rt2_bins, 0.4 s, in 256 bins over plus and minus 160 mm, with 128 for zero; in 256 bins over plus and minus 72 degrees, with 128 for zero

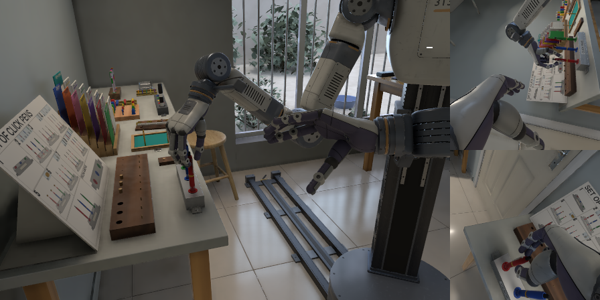R 442 -560 126, -1 -1 -100, 94 -34 0, 23, tips 15 28 124, 23 65 125, 6 66 125, -10 40 66, -22 39 59. L 563 -298 208, 48 -71 -52, 51 71 -49, 96, tips 15 12 123, 21 -106 124, 4 -106 125, -13 -107 122, -28 -104 102. Base. Camera 1085 -207 453, -85 -35 -39, -36 93 -4

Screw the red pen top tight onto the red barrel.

0 129 128 128 128 127 207 194 128 128 128 128 128 128 128 128 128 128 128 128 128 128 128 128 128 128 128 128 128 0 128 128 128 128 128 128 128 128 128 128 128 128 128 128 128 128 128 128
